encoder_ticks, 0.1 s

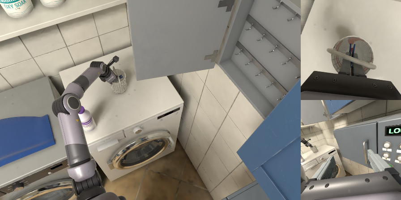R joints -3 31 67 138 -64 87 -16, 289 -336 264, 71 70 -7, 70 -72 -5, 94. L joints -9 117 -39 60 -29 43 -45, 341 781 104, 39 23 -89, 18 -97 -18, 10. Torso joints 330. Camera 193 -30 1136, 21 49 -85, 90 -43 -2
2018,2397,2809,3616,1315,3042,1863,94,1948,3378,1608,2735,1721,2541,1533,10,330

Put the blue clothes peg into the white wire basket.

2018,2397,2810,3616,1316,3042,1863,94,1918,3376,1627,2725,1715,2548,1543,20,330
